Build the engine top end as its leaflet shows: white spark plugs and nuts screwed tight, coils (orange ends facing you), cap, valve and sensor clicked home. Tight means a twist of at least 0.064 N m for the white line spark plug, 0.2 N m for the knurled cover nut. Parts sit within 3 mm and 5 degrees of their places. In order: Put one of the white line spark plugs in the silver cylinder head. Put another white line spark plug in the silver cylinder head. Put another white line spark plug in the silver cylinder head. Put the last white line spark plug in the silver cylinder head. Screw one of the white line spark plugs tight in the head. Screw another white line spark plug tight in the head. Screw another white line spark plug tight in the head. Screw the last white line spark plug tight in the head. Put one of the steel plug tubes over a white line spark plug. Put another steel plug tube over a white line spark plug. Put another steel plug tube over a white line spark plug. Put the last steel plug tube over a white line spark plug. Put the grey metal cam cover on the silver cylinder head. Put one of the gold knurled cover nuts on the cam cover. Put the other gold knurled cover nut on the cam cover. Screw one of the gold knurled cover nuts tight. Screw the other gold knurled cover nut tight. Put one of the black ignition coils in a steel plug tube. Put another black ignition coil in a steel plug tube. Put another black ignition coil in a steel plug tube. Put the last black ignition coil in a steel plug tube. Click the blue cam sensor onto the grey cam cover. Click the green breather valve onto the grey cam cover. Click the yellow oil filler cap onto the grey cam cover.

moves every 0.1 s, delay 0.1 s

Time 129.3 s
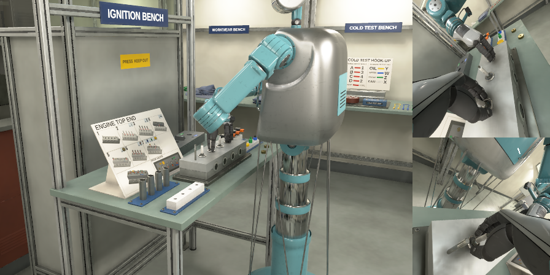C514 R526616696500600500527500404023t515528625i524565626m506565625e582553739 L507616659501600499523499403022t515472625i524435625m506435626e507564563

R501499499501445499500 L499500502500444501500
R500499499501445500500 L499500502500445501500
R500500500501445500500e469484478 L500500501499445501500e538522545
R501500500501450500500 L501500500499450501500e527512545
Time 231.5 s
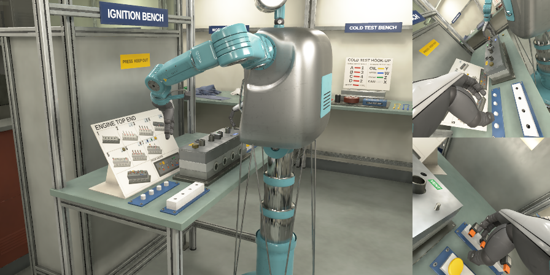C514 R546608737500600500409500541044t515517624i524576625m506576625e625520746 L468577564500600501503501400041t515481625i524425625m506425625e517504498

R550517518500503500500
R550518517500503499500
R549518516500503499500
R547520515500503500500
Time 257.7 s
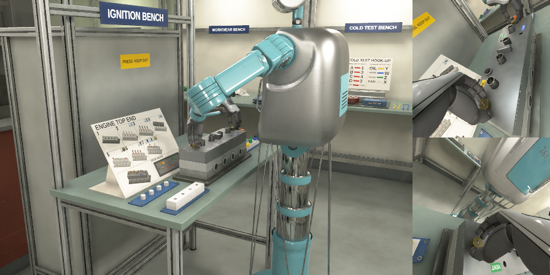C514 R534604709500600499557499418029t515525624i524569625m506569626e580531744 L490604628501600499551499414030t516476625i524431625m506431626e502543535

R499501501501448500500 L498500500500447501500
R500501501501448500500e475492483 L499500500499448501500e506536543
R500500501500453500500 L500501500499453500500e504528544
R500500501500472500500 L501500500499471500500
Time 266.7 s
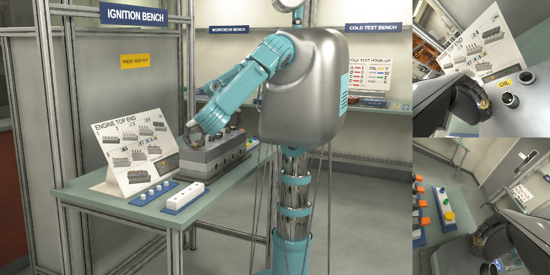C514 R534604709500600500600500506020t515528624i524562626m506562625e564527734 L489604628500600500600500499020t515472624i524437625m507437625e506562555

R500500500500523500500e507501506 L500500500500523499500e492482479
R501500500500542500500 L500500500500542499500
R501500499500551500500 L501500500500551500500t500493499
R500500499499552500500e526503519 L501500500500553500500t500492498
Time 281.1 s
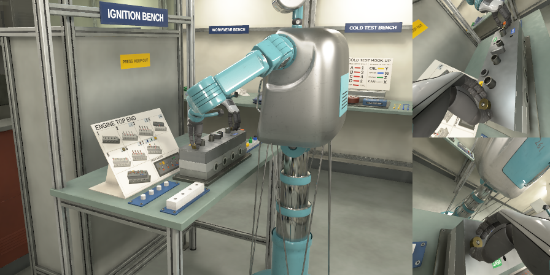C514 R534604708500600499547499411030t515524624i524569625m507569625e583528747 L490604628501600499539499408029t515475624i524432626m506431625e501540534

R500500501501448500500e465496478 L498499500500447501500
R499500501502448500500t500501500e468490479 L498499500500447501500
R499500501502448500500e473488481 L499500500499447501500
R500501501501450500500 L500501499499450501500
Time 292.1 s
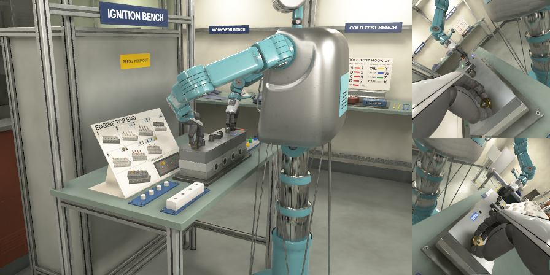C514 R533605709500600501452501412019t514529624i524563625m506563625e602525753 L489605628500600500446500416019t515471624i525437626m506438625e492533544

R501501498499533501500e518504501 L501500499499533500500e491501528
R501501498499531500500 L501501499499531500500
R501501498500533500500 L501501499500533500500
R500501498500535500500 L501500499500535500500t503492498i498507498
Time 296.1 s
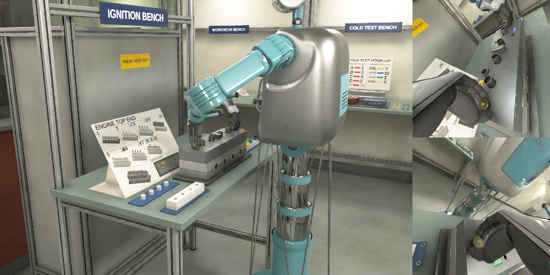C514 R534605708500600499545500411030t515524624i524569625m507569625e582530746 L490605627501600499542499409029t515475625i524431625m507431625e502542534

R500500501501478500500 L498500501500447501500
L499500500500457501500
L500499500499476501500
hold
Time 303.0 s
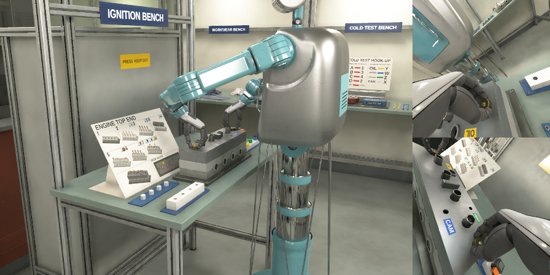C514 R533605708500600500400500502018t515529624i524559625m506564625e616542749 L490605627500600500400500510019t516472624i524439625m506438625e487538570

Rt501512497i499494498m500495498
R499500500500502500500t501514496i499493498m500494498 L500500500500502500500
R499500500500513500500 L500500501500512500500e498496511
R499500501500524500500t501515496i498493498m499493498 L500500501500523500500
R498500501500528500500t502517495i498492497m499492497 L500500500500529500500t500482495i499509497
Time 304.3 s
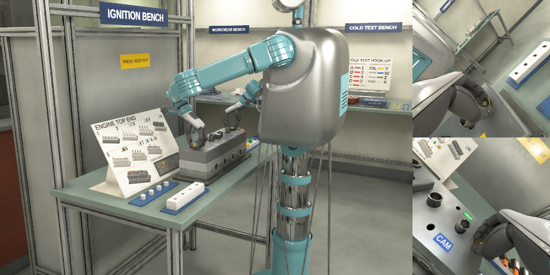C514 R533605707500600500410500544011t518534623i524554624m506565625e612551744 L490605628500600500414500551017t519471624i524438625m506440625e487537579

R501500505501509500500t499517494i498493498 L499500497500507501500
R502500506501512499500 L498500497500509501500
R503500506501512499500 L498500497499508500500
R503500507501508499500 L498500497499505500500
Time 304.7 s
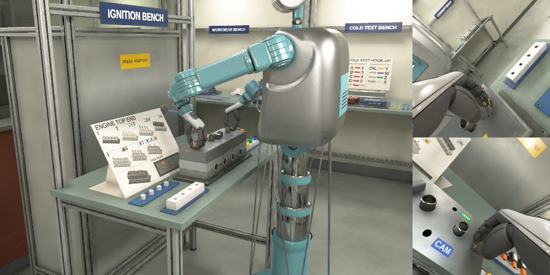C514 R533605707499600499416500555011t518533624i523553624m507565626e610553742 L490605628501600500419500559017t518471624i524438625m506440625e487537581

hold
Rt500519493i499496498m499484493 Lt493480493
hold
R503501506501502499500 L498500497499501501500
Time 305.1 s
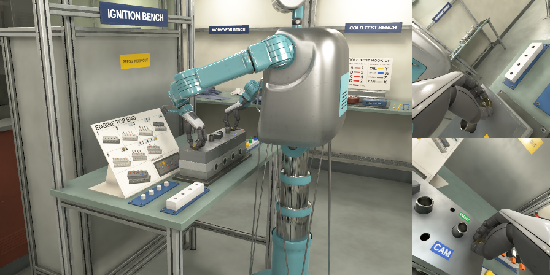C514 R532605707499600499419500558011t518533624i523553624m507565626e609554741 L490605628501600500421501561017t518471624i524438625m505440625e487537581

R504501507501506499500 L498500496499504501500
R505500508501510499500t499518494 L497500496499507501500
R505501508501512499500 L496500496499509501500
R505501508502511499500t500520493i498493497m499487495 L496500495499509501500
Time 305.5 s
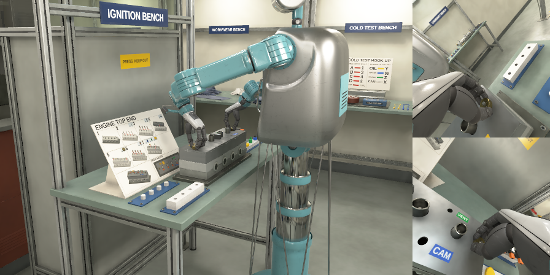C514 R533605708499600499424500565012t517533624i524553624m507565626e609556740 L490605628501600501425501567017t517471624i524438625m505440625e487537582

R505501508502508499500 Lt493480493
R505501508
hold
hold
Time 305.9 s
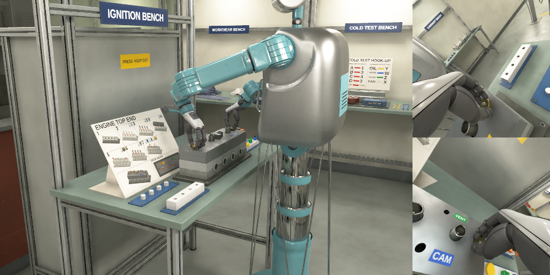C514 R533605708498600499429499571012t517533624i524553624m507566626e607558739 L490605628501600501429500571017t516471624i524439625m505440625e487536583

Rt500510497i499497499m499493498 Lt496490497i499506498m501504498
Rt500499500i499500500m500499500 Lt501500500i500501500m500501500
Ri500501500m500501500 Lt500501500i500499500m500499500
R505501508501501498500t500499500i500502500m500501500 Lt501501500i500497501m500500499
Rt500498500i500502500m500502500 Lt501501500i500496500m500499499
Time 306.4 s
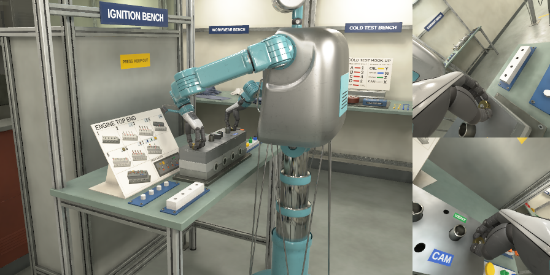C514 R533605708499600499429500571015t517531624i525555625m507568626e607558739 L489605626501600500430501571021t515474624i524439625m505437626e487536582

Rt499497500i499502500m500502500 Lt501502500i500496500m500498500
Rt499493500i500511500m500506499 Lt500504500i500494500m500494500
Rt498494500i498514500m500503499 Lt500503500m501494500
Rt498496500i497512499m499500499 Lt499500500m501496500
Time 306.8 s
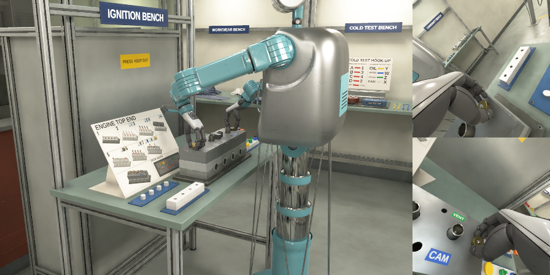C514 R534605709500600500430500571027t517526624i526564625m507572626e608557739 L489605626500600500430500571028t516476624i524433625m505433625e487536582

Ri498505500m499497500 Lm501499500
R499500499500494500500t499500500i500499500 L500500500500495500500
R499500499500484500500 L500500500500486500500e499498494
R500500500500477500500 L501500501500479500500
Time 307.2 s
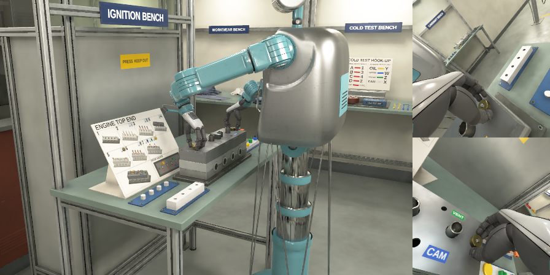C514 R534605710500600500426500567031t515524624i524571625m506570626e609557740 L489605627500600500426500567030t515476624i524431625m506431625e487536582

R500500499500474500500 L501500501500477500500
R499500498500474500500 L501501501500477500500
R499500499500474500500 L501500500500476500500
R499500499499475500500 L502500501500476500500
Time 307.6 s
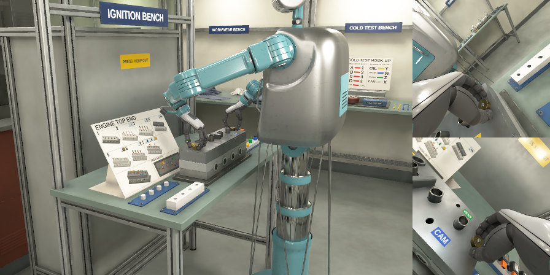C514 R534605709500600501406500534030t515524624i524569625m506569626e614550745 L489605627500600499408500539030t515476624i524431625m506431625e487537577

R499500497499475500500 L502500503500477500500
R499500496499480500500 L501500503500482500500
R499500498500490500500 L500500501501491500500
L500500500
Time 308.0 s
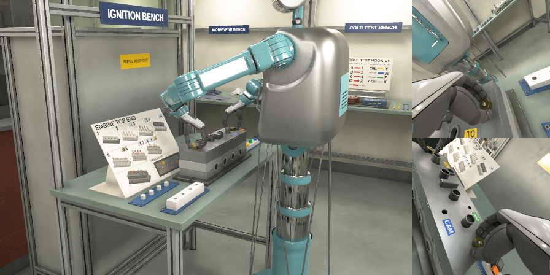C514 R533605708500600500400500503030t515524624i524569625m506569626e617544748 L490605628500600499401500510030t515476624i524431625m506431625e487538571

hold
hold
Rt500502500i500499500m500497499 Lt500498500i500502500m500502500
Rt500505500i500496500m500494499 Lt500495500i500505500m500505500
hold
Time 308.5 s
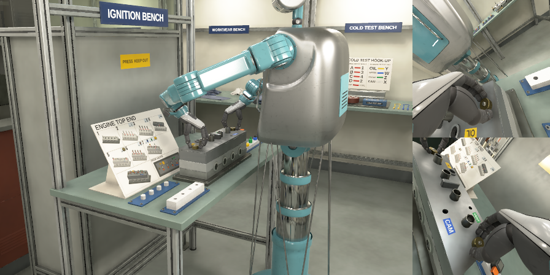C514 R533605708500600500400500503028t515525624i524569625m506568625e617543748 L490605628500600500400500509028t515475624i524432625m506432625e487538570

Rt500504500i500496500m500496500 Lt500498500i500505500m500505500
Rt500499500i500496500m500496500 Lt500501500i500505500m500505500
Ri500496500m500501500 Li500505500m500505500
Ri500496500 Lt500495499i499502499m500501499
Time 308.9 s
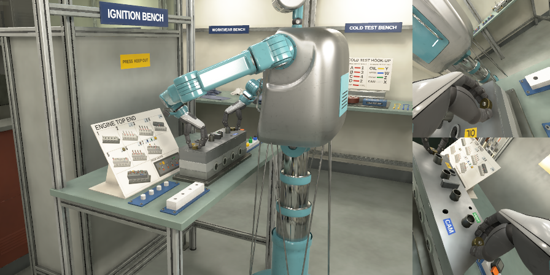C514 R533605708500600500400500503022t515527625i524564625m506563625e617543748 L490605628500600500400500510022t515474625i524438626m506437626e487538570

Ri500496500 Lt501483496i498506498m500505497
Ri500496500 Lt502472491i498510496m499510495
Ri500496500 Lt503470488i498514495m499513494
Ri500496500 Lt503470489i498515495m499514494
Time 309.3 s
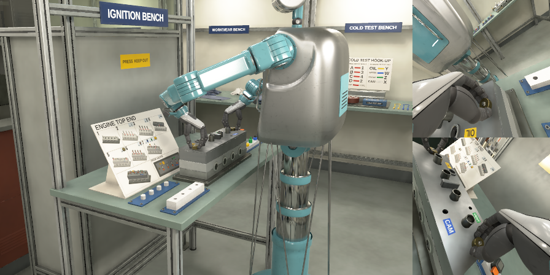C514 R533605708500600500400500503021t515526624i524559625m506565625e617543748 L490605628500600500400500510018t515470624i524439625m506437625e487538570

R501500500500501500500t500506499i499499500m500498500 L501499500500501500500t503471489
R501500500500511500500t501512497i498496498m500496498 L501499500500511500500
R500500500500522500500t501515496i498495497m500494498e493512494 L501499500500523500500e497495518
R499500501500528500500t502514496i498493497 L501499500500529500500
R499499501500528500500t503516496i499492497m500492497 L500499500500528500500
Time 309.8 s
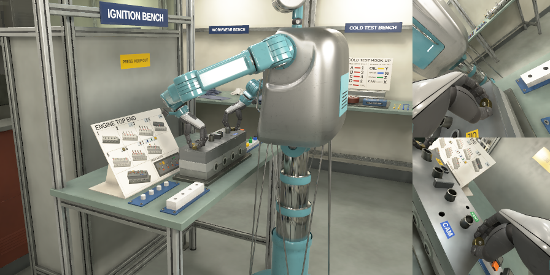C514 R533605708500600500402500519017t514529624i524558625m506564625e616546747 L490605628500600500403500525017t518471624i524439625m505439625e487538574

R500499501500519500500t505519494i499492497m499490496 L500499499499519500500t497471488
Rt507522493i498491497m499488495 Lt494471488i497515494m501510495
R500499502501502500500t509524491i498491496m498486494
Rt509527490i497490496m498485493
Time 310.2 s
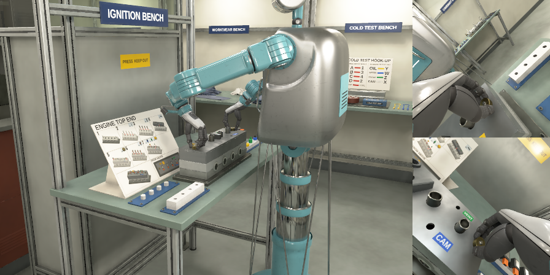C514 R533605707500600499410500544016t511530624i524556624m507565625e612552744 L490605628500600500414500551016t522470624i524438626m505441624e487537580

Rt510527490 Lt491471488
L500500499500501500500
R501499503500504500500 L499500498500504500500
R501500504500509500500 L499500497500507501500t490471488m500510496
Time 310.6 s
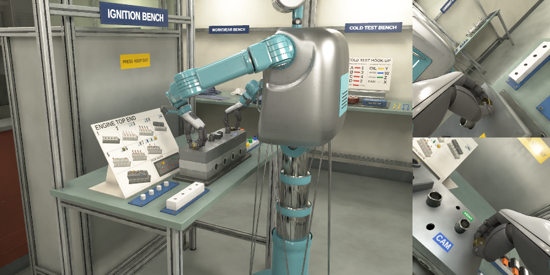C514 R533605707500600500410500545016t511530624i523556624m506565625e612552743 L490605628500600500414500551016t522470624i524438626m506440624e487537580

R501500505501512500500 L499500497499509501500
R502499505501512500500 L498500497499510501500t488471488
R502500505501508499500t511527490 L498500497
R502500505
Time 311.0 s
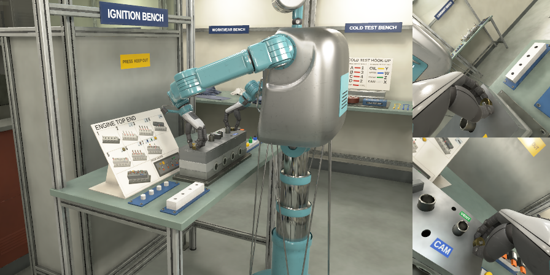C514 R533605708499600499417500556016t511530624i523556624m506565625e611554741 L490605628500600500420500560016t522470624i523438626m506440625e487537581

Lt487471488m500511495
hold
L499500498500502500500
R503500505501505500500t512527489m500484493 L499500498500505500500t488472488i498513495m501512494
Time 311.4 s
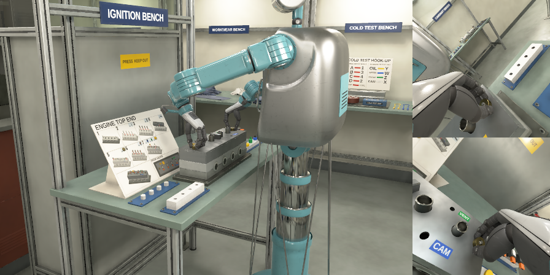C514 R533605708500600499419500558016t511530624i523556624m505565625e610555741 L489605627500600500421500561016t520470624i524440625m505439625e487537581

R504500506501510500500 L499500498499508501500
R504500506501512499500 L499500498499509501500
R504500507501512499500 L499499498500509501500t488472488i498509497
R504500507501508499500 L500499499500507500500i499506498m501516493
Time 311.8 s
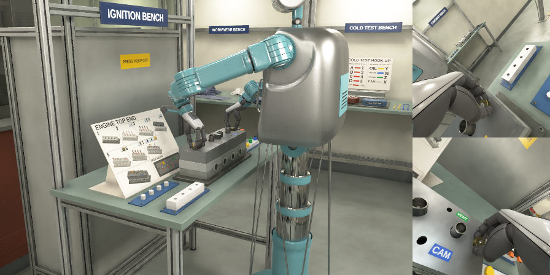C514 R533605708499600499425500566016t512531623i524557625m506565625e609557739 L489605626500600500426501567014t517469624i524444624m505437625e487536582

R505500507501504499500t502523491i497487495m500481492 Lt493474489i500501500
Lt495474489i500497501m499517492
R506500507t498524490i498488495m500484494
Rt498520492i498491496m499487495 Lt497479492m499514494
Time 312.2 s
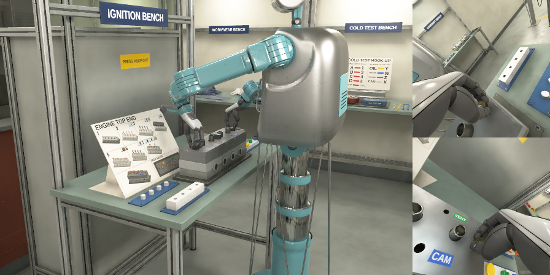C514 R533605708499600499429500571011t520534623i523555624m507565625e608558738 L488605626500600499430501571011t513468624i523449622m507436626e487536582

Rt499508498i499497499m499495499 L505499503t498492498i500501500m500505498
Rt500499500i499501500m499500500 Lt500501500m501500500
Rt500499500i499501500m500501500 Lt499501500i500500499m501499500
Rt500498500i499501500m500501499 Lt499501500m501498500
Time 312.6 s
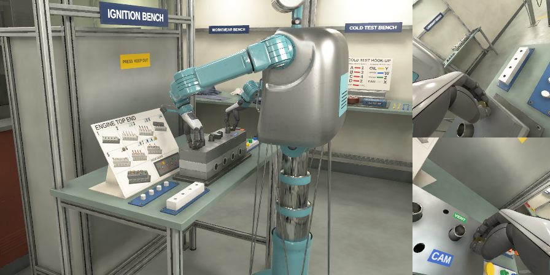C514 R533605708499600499430500571013t521533623i524556625m506566626e608558738 L488605626500600499430501571014t514470624i523447623m507436626e487536582

Rt499498499i499501499m500502499 Lt498501500i500498500m500497500
Rt499495500i500504499m500505499 Lt498504499i501493501m500495500
Rt496493501i500510499 Lt499505499i501486502
Rt494494501i499509499m500502500 Lt500504499i501484502m499498499
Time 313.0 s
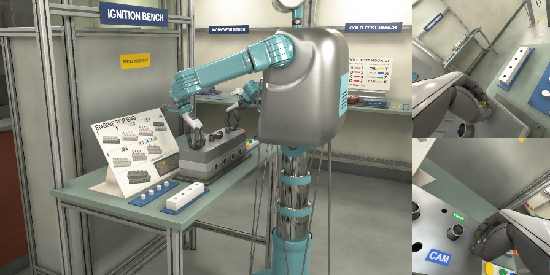C514 R534605709500600500430500572022t521529623i525562625m506569625e608558739 L488605626500600499430501572020t514473624i523444623m508432626e487536582

Rt493495501i498508500m500498501 Lt501502500i500489502
R499500499500498500500t497499501i499502501 L499500499500498500500t501500501i500497501
R499500499500490500500t499501500i500499501e504491508 L500500500500491500500t501499501
R500500499500480500500 L501500501500482500500
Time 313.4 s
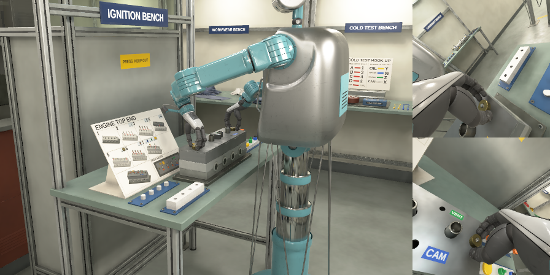C514 R534605710500600500430500571034t515522624i524572625m506570626e609558739 L489605626500600499430501571032t514477624i524429625m507430625e487536582

R500500499500475500500 L501500501500477500500e499500488
R499500499499474500500 L501500500500477500500
R499500499499474500500 L501500500500477501500
R499500499500475500500m500501500 L501500501500477500500
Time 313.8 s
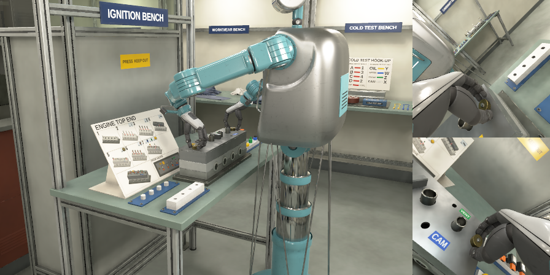C514 R534605709500600500410500544030t515524624i524570626m506569626e614551744 L489605627500600499412500547030t515476625i524431625m507430625e486537578

R499500498500475500500 L501500502500476500500
R499500497499475500500 L502500503501477500500
R499499498499484500500 L501500503501486500500
L500500501500495500500
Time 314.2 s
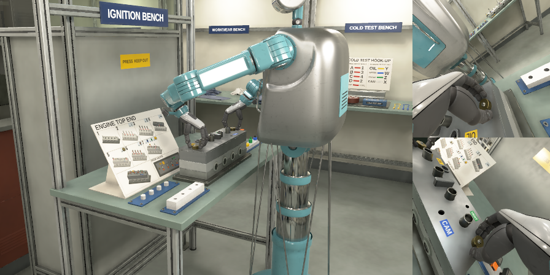C514 R533605708500600500400500508030t515524624i524570626m506569626e617544748 L490605628500600500401500514030t515476625i524431625m507430625e487538571

R500500500500499500500
hold
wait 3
Rt500504500i500494500m500494500 Lt501494500i500504500m500504500
hold
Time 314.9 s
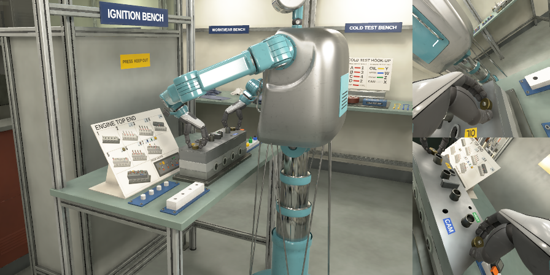C514 R533605708500600500400500503030t515524624i524570626m506570626e617543748 L490605628500600500400500510030t515476625i524431625m507430625e487538571

Ri500494500m500494500 Li500504500m500504500
Rt500499501i500494500m500494500 Lt500500499i500504500m500504500
Rt500499500i500494500m500499499 Li500504500m500504500
Ri500494500 Li500504500m500504500
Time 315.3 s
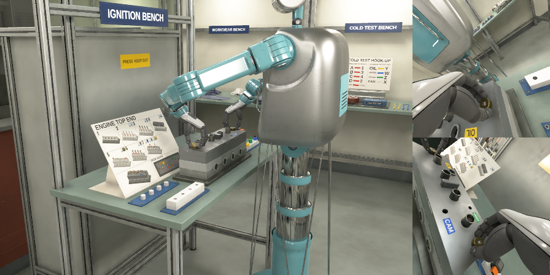C514 R533605708500600500400500503022t515526624i524563626m506564626e617543748 L490605628500600500400500510023t515473625i524435625m507435625e487538571

Rt500506499i499497499m500496498 Lt501494499i500501499m500501499
Rt501517496i498493497m499490497 Lt502482496i499505498m499505498
Rt502525492i497488495m499486495 Lt503472491i498510496m499510495
Rt503528490i497486494m499485494 Lt503471489i498513496m499512495
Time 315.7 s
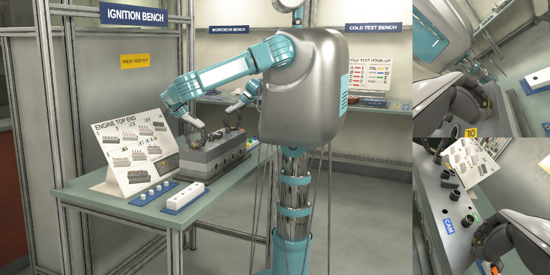C514 R533605708500600500400500503019t515528624i524560626m506563625e617543748 L490605628500600500400500510020t515472624i524437625m506437625e487538571

Rt502520493i498490496m500488495 Lt503472489i498514495m500513494
R500500500500506500500 L502499500500505500500
R500501500500517500500t501522492i498489496m500487494 L502499500500517500500
R500501500500526500500t501520494i498491497m499488495e491515492 L501500500500526499500t502472489e498496519
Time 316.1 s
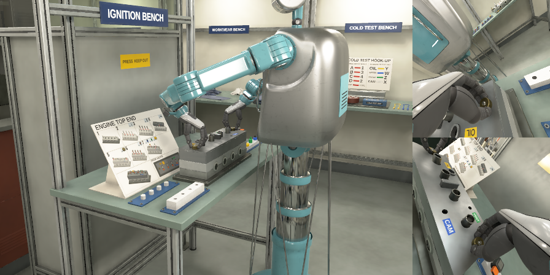C514 R533605708500600500400500506017t515529624i524559625m506562625e617544748 L490605628500600500401500512017t516470624i525438625m506437624e487538571

R500500500500529500500t503521493i498491497m499487495 L501500499500529499500
R500500501500524500500t506524492i498490496m499485494 L501499499500525500500
R500500502500513500500t508527490i498490496m499483492 Lt496472489m499510496
Rt510528490m498482492
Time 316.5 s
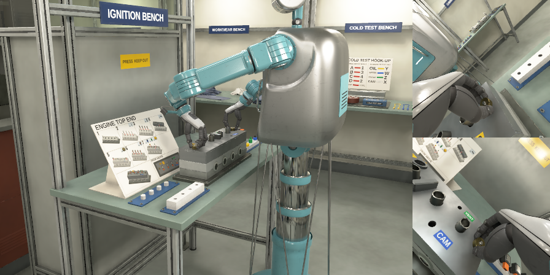C514 R533605708500600499409500541016t510529623i523556624m507563626e613551744 L490605628500600500412500547017t521470624i524438625m506439624e487537579

L500500499499501500500
R501500502m498482491 Lt493472489
Rt511528489 L501500500500501500500
R501500502501502499500 L501500499500503500500
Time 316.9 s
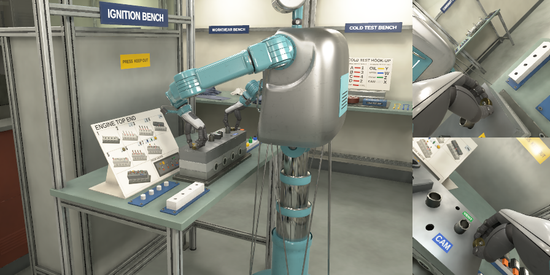C514 R533605707499600499410500544015t510529624i523556624m506563626e612552744 L490605628500600500413500550016t521470624i524438625m505440624e487537579

R502500503501507499500 L500500499500506500500t492472489
R502500504500511500500t512528489m499481491 L500500498500508500500
R502500505500512500500 L500500498500509500500
R503500506501510499500 L500500498499509500500t491472489
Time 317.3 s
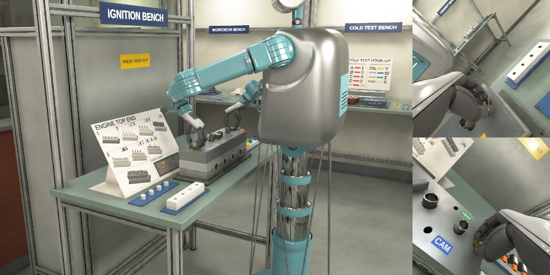C514 R533605708500600499414500551015t510530623i523556624m506564626e611553743 L490605628500600500417500555016t521470624i524438625m505439624e487537580

R503500505501506499500
Lt490473489i497511497m501512495
Rt513528489m499479490
L501500499
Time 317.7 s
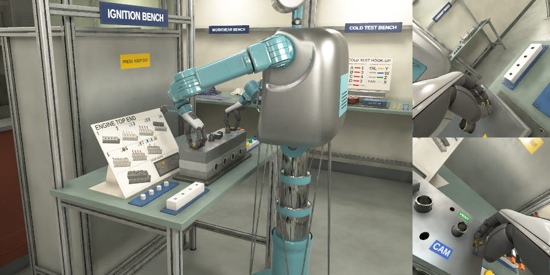C514 R533605708500600499419500558015t510530623i523556624m507564626e610555741 L489605627501600500421501561015t520469624i524439625m504438625e487537581

R503500505501503499500 L501500499500503501500t489473489i498511496m502512494
R504500506500508499500 L501500498500506501500
R504500506500511500500 L500500498500509500500
R505501507501512499500t514528489 L499500498500510500500t489473488i498509496
R506500507501511499500 L502500501500508500500i499504499
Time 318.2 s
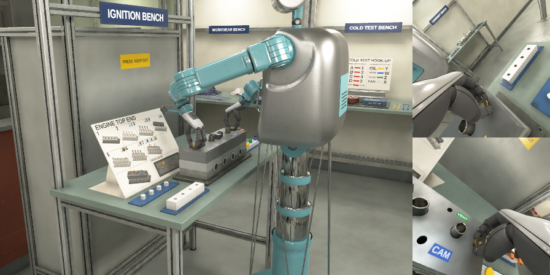C514 R533605708499600499423500564015t511530624i524556624m508564626e609556740 L488605626500600500425500566014t516469624i523444623m507436625e486536581

hold
Rm497478489 L504499502500502500500i500501500m498515493
hold
hold
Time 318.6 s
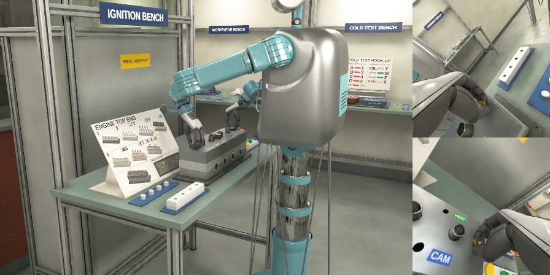C514 R533605708499600499429500570016t513530624i524557625m509564626e608558739 L488605626500600500429500571012t514467623i523446623m507436625e486536582

Rt508516495i499495498m497487494 Lt496486495i500501500m500509497
Rt500502500i500499500m499499500 Lt500499500i500499500m501501500
Rt500499500i500501500m499501500 Lt500501500m501499500
Rt500498500i499501500m499501500 Lt500501500i500498500m500498500
Rt499498499i499500499m500501499 Lt499500499i500498500m500498500
Rt499498500i498499499m500502500 Lt498501499i500497500m500497500
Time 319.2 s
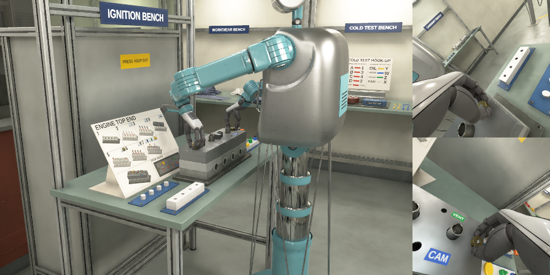C514 R534605709499600500430500571022t513528624i526562626m509566626e608558739 L488605626500600500430500571017t516471624i523444623m507434625e486536582

Rt500495500i499505499m499505500 Lt498504500i500491501m500496500
R501501499t502497501i499507499m498503500 Lt498505500i500488502m500498500
Rt502499500i499507499 Li501489502
Ri499503500 Li501495501
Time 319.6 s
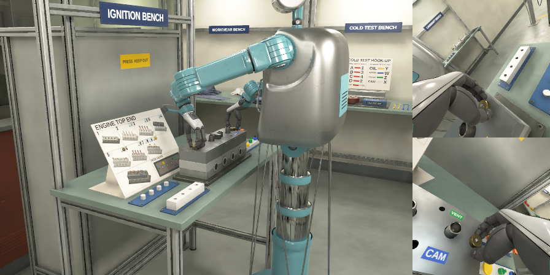C514 R534605710500600500430500572030t513524624i524567625m508570626e609558739 L489605626500600500430500571027t515475624i523436624m507431625e487536582

R499500500500496500500t501501500m499500499 L500500501500496500500t500500501
R499500499500488500500i500499501 L501500501500487500500
R500500499500482500500m499500500 L501500500500479500500t501499500
R500500499500480500500 L501500500500476500500e499500488
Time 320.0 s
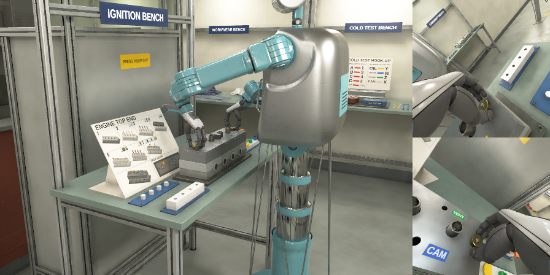C514 R534605710500600500425500566031t515524624i523570625m507569625e610556740 L489605627500600500424500565031t514476625i524430625m507431625e487537581

R499500499500479500500 L500500501500476500500
R499500500500479500500e509482511 L500500501500477500500
R499500500499479500500 L501500501500477500500
R499500499499480500500 L502500503500477500500
